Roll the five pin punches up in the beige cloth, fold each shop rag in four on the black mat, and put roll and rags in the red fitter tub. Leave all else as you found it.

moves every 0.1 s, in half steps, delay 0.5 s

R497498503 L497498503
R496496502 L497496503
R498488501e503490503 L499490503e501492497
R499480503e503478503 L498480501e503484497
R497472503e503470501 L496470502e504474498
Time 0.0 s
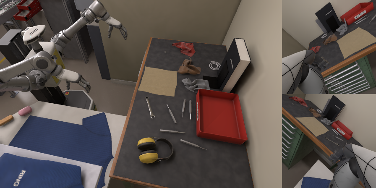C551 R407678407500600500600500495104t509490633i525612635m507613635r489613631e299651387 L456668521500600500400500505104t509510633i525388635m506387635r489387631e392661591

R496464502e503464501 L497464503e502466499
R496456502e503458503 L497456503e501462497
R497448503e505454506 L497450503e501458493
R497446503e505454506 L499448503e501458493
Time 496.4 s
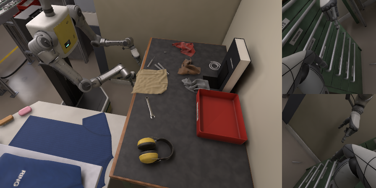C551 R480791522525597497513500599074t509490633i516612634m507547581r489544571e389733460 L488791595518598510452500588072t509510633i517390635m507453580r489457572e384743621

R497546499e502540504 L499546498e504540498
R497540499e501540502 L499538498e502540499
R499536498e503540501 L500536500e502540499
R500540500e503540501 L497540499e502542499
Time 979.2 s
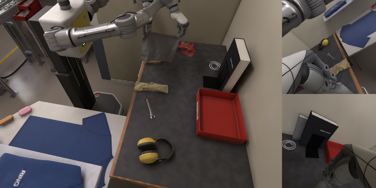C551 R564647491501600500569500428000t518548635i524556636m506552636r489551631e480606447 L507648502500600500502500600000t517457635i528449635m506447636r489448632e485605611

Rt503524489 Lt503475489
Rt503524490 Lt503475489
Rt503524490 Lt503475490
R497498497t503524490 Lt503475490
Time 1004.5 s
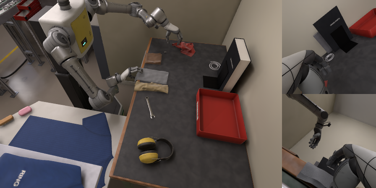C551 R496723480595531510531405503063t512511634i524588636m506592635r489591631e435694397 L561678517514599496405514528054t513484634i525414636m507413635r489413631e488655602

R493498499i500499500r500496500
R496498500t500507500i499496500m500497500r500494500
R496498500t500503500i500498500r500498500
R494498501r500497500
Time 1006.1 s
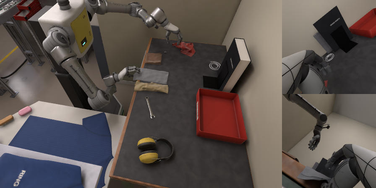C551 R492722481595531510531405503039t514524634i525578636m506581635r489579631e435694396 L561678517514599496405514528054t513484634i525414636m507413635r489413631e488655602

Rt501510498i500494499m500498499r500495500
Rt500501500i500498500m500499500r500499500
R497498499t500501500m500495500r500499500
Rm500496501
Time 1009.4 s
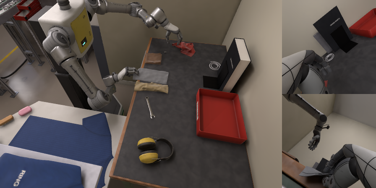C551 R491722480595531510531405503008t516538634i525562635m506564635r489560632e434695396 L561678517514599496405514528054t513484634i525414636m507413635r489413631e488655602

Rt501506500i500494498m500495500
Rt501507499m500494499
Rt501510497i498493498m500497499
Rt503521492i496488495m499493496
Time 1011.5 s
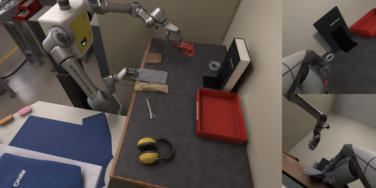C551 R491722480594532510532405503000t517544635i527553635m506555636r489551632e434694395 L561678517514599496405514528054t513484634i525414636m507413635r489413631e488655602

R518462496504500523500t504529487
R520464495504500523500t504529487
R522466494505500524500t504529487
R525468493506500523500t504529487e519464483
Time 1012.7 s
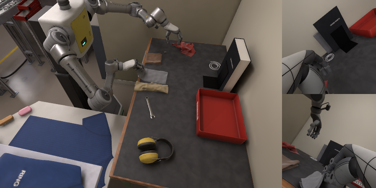C551 R502705478569571515572431495000t517544635i527554636m506555636r489551632e442677384 L561678517514599496405514528054t513484634i525414636m507413635r489413631e488655602

R535490490506500523500t503529487e518458492
R534492489506500523500t503529487e519456494
R534492489504500523500t503529487
R535496490504500523500t503529487
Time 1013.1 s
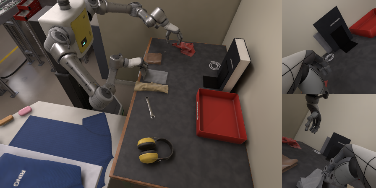C551 R509703476555582518584446493000t517544635i527554636m506555636r489551632e446669382 L561678517514599496405514528054t513484634i525414636m507413635r489413631e488655602

R533500490505500524500t503529487
R533504490505500524500t503529487
R533508490505500524500t503529487
R533508490504500523500t503529487
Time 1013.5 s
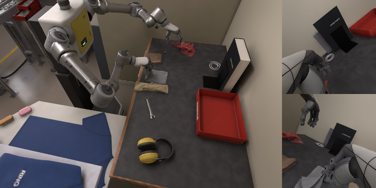C551 R517702474539590521592462491000t517544635i527554636m506555636r489551632e450660380 L561678517514599496405514528054t513484634i525414636m507413635r489413631e488655602

R531510490504500523500t503529487e523464512
R530512493505500524500t503529487
R530512493505500524500t503529487
R529514491504500523500t503529487
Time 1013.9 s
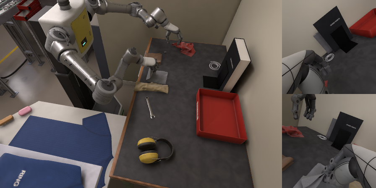C551 R524703472521595524598480490000t517544635i527554636m506555636r489551632e453653381 L561678517514599496405514528054t513484634i525414636m507413635r489413631e488655602

R527518492504502523500t503529487
R523518494504502523500t503529487
R520514495504500518500t503529487
R514510496503500512500t503529487
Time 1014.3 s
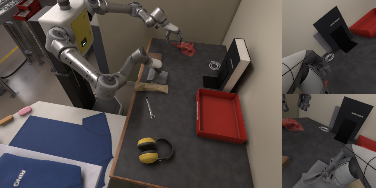C551 R530706471504596528600499490000t517544635i527554636m506555636r489551632e458646383 L561678517514599496405514528054t513484634i525414636m507413635r489413631e488655602

R509508496502500508500t503529487
R505504498501500506500t503528487
Rt503528487
Rt503528487
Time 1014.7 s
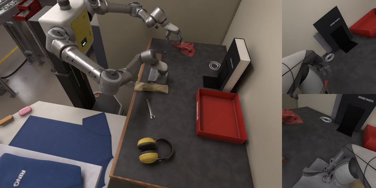C551 R536710469487594531598517490000t517544635i527555636m506555636r489551632e462643387 L561678517514599496405514528054t513484634i525414636m507413635r489413631e488655602

Rt503529487
Rt503529487
Rt503529487
Rt503529487
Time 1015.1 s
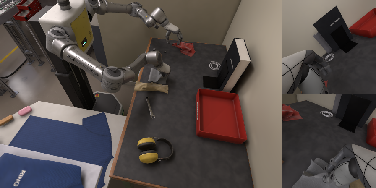C551 R538712469481593532597523490000t517544635i527554636m506555636r489551632e463642389 L561678517514599496405514528054t513484634i525414636m507413635r489413631e488655602

Rt503529487
Rt503529487
R497498499499500503500t503529487
R499498498499500507500t503529487
R502500499497502512500t503529487
R503500501496502515500t503529487
R503498501495502518500t503529487e523476531
R504498500495502522500t503528487
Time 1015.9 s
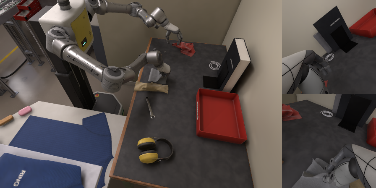C551 R538712469480593532597524490000t517544635i527554636m506555636r489551632e463642389 L561678517514599496405514528054t513484634i525414636m507413635r489413631e488655602

R504498500496502524500t503528487
R503500501495500522500t503528487
R504500500495500522500t503529488
R504500500495502522500t503529488
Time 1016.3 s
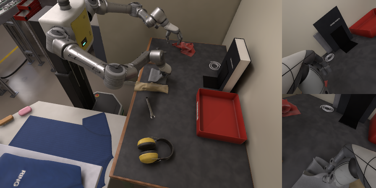C551 R538713469471591530593534488000t517544635i527555636m506555636r489551632e467639394 L561678517514599496405514528054t513484634i525414636m507413635r489413631e488655602

R503500501496502520500t503528488
R502500499496502515500t503528487
R499498498496500511500t503528487
R497498499497500508500t503528487
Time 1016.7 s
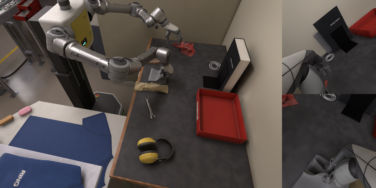C551 R539713469455585528586550486000t517544635i527555636m506555636r489551632e472636402 L561678517514599496405514528054t513484634i525414636m507413635r489413631e488655602

Rt503528487
R497498499t503528487
Rt503528487
Rt503528488
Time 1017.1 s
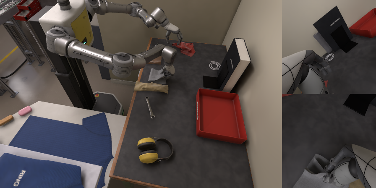C551 R540713469445579526579560484000t517544635i527555636m506555636r489551632e475636409 L561678517514599496405514528054t513484634i525414636m507413635r489413631e488655602

Rt503528488
Rt503528488
Rt503528487
Rt503528487
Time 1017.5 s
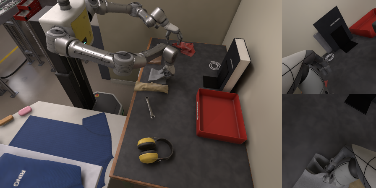C551 R540713469444579526578561483000t517544635i527555636m506555636r489551632e475636410 L561678517514599496405514528054t513484634i525414636m507413635r489413631e488655602

R497498497t503528487
Rt503528488
R497498497t503528488
Rt503528488
Rt503528488
Rt503528488
R499498498t503524490i495486494m500493496r500502500
R501498497t501511495i497496497m500501498r500507500
R503498497t499496499i499507500m500508499r500509500
R503500497t499493500i499507500m500507500r500507500
R502500499t499497501i499500499m500501501r500502500
R502500499t500497501i499500500m500500501r500502500
R504498498t499497500i500503499m500503500r500505500
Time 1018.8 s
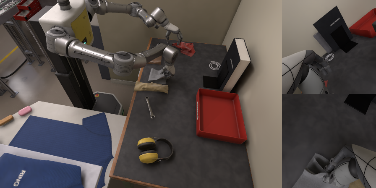C551 R540713469444579526578561483000t517545635i526556636m507555636r489552632e475636411 L561678517514599496405514528054t513484634i525414636m507413635r489413631e488655602

Rt499495500i500505500
R502498499t500498500i500502500m500502500r500502500
R503500497t499497500i500503500m500503500r500503500
R504498500t499494500i500506500m500506500r500506500
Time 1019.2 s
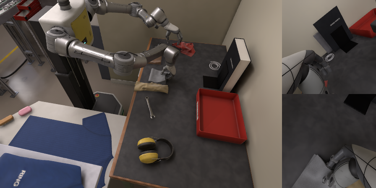C551 R541713468444579526577561483003t517540635i525560636m506560636r489560632e475637412 L561678517514599496405514528054t513484634i525414636m507413635r489413631e488655602

R508498503i500507500m500507500r500507500
R515498509
R519496513
R525492515
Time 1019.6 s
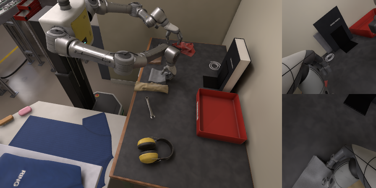C551 R543714468444579526577561483011t516537635i525564636m506564636r489564632e476637413 L561678517514599496405514528054t513484634i525414636m507413635r489413631e488655602

R531486515500500496500
R529478511498500490500
R521468508496500486500
R511460499497500484500
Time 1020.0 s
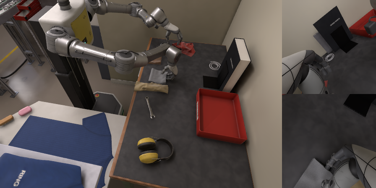C551 R546714470444578526577561484023t515531635i525571636m507571636r489571632e477638418 L561678517514599496405514528054t513484634i525414636m507413635r489413631e488655602

R504456489499500483500e497470470
R496454482497502484500
R493452479497502484500
R492454477498500486500
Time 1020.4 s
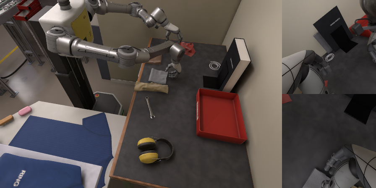C551 R553710473447581525580558483024t515531635i525571636m507571636r489571632e479636425 L561678517514599496405514528054t513484634i525414636m507413635r489413631e488655602

R493456475499498487500
R490460474499500487500
R490464474498500486500
R488466473496498486500
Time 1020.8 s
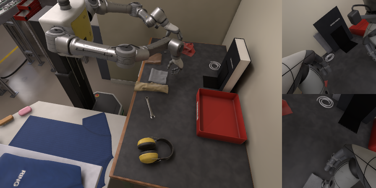C551 R554701471458588523586547481024t515531635i525571636m507571636r489571632e477628415 L561678517514599496405514528054t513484634i525414636m507413635r489413631e488655602

R488468473497498488500
R486470474495498489500
R485470472495496489500e485482472
R482470471495496489500e481480469
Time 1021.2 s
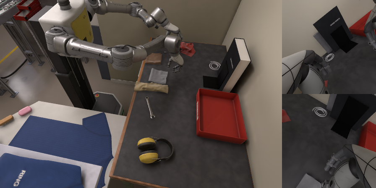C551 R554693465467592521591537480024t515531635i525571636m507571636r489571632e474623405 L561678517514599496405514528054t513484634i525414636m507413635r489413631e488655602

R481472469495498489500e482484471
R481472467495498489500e479486468
R479472468495496489500e475486465
R478474466495496489500
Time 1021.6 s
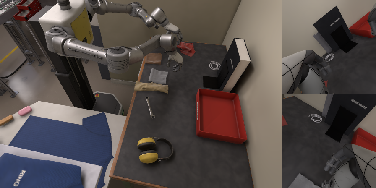C551 R552686460476596517594527481024t515531635i525571636m507571636r489571632e470619397 L561678517514599496405514528054t513484634i525414636m507413635r489413631e488655602

R477476464493496490500
R474478463493496490500
R473478464494496487500
R472478462494496487500
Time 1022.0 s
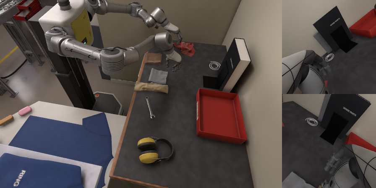C551 R549680453484598513597518482024t515531635i525571636m507571636r489571632e464615388 L561678517514599496405514528054t513484634i525414636m507413635r489413631e488655602

R471480460493496490500
R468484460493496490500
R468486460493496490500
R469488461496496491500e464492470
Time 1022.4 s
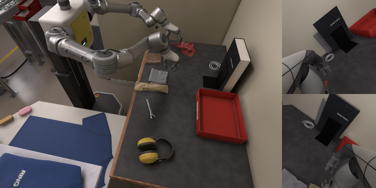C551 R544675445493599508598508484024t515531635i525571636m507571636r489571632e457613380 L561678517514599496405514528054t513484634i525414636m507413635r489413631e488655602

R473490466497498493500
R478492475497498493500
R483496481
R491498489499500498500
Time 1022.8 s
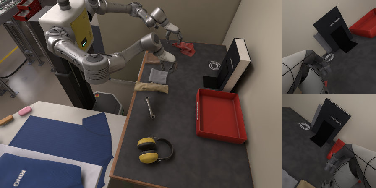C551 R538672436502600503599498487024t515531635i525571636m507571636r489571632e449612371 L561678517514599496405514528054t513484634i525414636m507413635r489413631e488655602

R494498496
hold
R498498501
Rt500501500i500499500m500499500r500499500
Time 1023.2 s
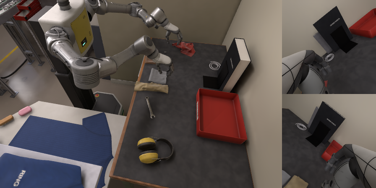C551 R534670429508600500599492489024t515531635i525571636m507571636r489571632e442610366 L561678517514599496405514528054t513484634i525414636m507413635r489413631e488655602

R498500505t500497500i500502500m500502500r500502500
R497506512t499494500i500506500m500506500r500506500
R498512519t498490500i500509500m500509500r500510500
R496516526t498489500i500511500m500511500r500511500
R498520534502502499500t498490500i500510500m500510500r500510500
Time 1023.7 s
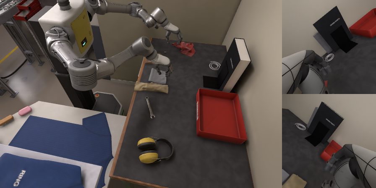C551 R533670428509600500599491489024t515531635i525571636m507571636r489571632e441610366 L561678517514599496405514528054t513484634i525414636m507413635r489413631e488655602

R497526541504502500500
R498530545504502500500
R498532545503502501500t500499499
R498532543503502501500e531526525
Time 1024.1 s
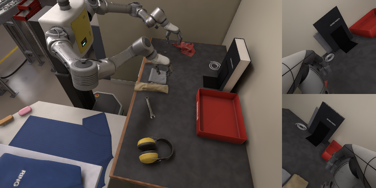C551 R533672431508600500599492489037t514524635i525578636m507578636r489579632e444612367 L561678517514599496405514528054t513484634i525414636m507413635r489413631e488655602

R497534541504504500500e527524525
R497534541
R499536540502502499500
R500532538503502501500
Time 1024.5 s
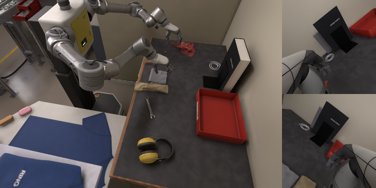C551 R533678440508600502599492487054t513516635i525586636m507586636r489586632e450618372 L561678517514599496405514528054t513484634i525414636m507413635r489413631e488655602

R497536537504502500500
R498536538504502500500
R497538537503502501500
R499538536503502501500
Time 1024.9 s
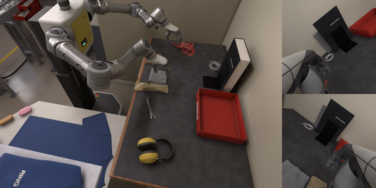C551 R533686449508600504599493485054t513516634i525586636m507586636r489586632e455624377 L561678517514599496405514528054t513484634i525414636m507413635r489413631e488655602

R499538536503502501500e521528532
R500538538503502501500
R500538538503502501500
R499542536503502501500
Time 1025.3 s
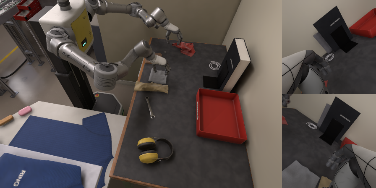C551 R533694457507600507598494483054t513516634i525586636m507586636r489586632e460631382 L561678517514599496405514528054t513484634i525414636m507413635r489413631e488655602

R499542531503502501500
R500540520
R498536510e506522517
R497528503
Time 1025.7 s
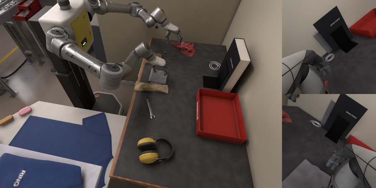C551 R534703465506599508598496482054t513516634i525586636m507586636r489586632e464637389 L561678517514599496405514528054t513484634i525414636m507413635r489413631e488655602

R498520501
R497514499
hold
hold
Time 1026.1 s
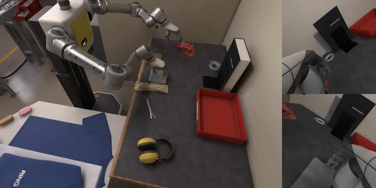C551 R534712471505599509598497480054t513516634i525586636m507586636r489586632e466644394 L561678517514599496405514528054t513484634i525414636m507413635r489413631e488655602

hold
hold
hold
R497500499
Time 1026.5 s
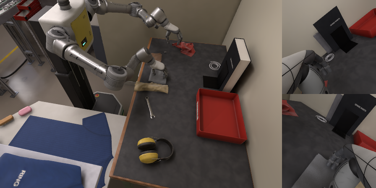C551 R534717472505599509598497480054t513516634i525586636m507586636r489586632e466646394 L561678517514599496405514528054t513484634i525414636m507413635r489413631e488655602

R497502499
R498502501
R498502501
R497502499
R497504499
hold
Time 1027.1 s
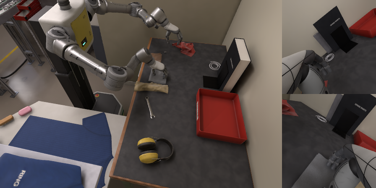C551 R534717472505599509598497480054t513516634i525586636m507586636r489586632e465646394 L561678517514599496405514528054t513484634i525414636m507413635r489413631e488655602

R498504501
hold
R497502499
hold
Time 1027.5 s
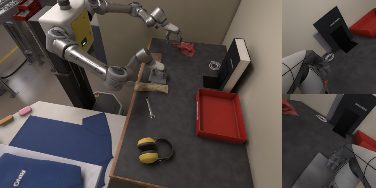C551 R534718472505599509598497480054t513516634i525586636m507586636r489586632e465647395 L561678517514599496405514528054t513484634i525414636m507413635r489413631e488655602

Rt500500501
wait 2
R502502499
R506502499m500501500
R512502501500500500500
R516502501501500502500
R522502499m500501500
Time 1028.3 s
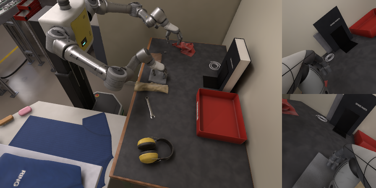C551 R534718472505599509598497480054t513516634i525586636m507586635r489586632e465647395 L561678517514599496405514528054t513484634i525414636m507413635r489413631e488655602

R526502499t500501499
R528502498500500500500
R527502496501500502500t500502499
R527502496
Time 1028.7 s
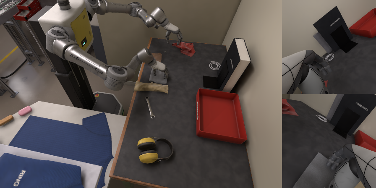C551 R537718472504599510598498481055t513515635i525586636m507586635r489586632e466647396 L561678517514599496405514528054t513484634i525414636m507413635r489413631e488655602

R527502496m500502501e510496517
R526502495
R526500495
R527500496i500501500m500503501
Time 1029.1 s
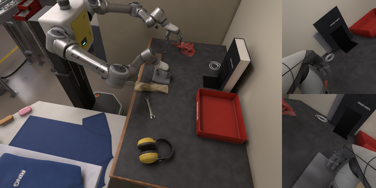C551 R543718472503599510598499481054t513515634i525586636m506585635r489586632e468647399 L561678517514599496405514528054t513484634i525414636m507413635r489413631e488655602

R527502496503500501500
R526502495t500499501
R526502495
R526502495
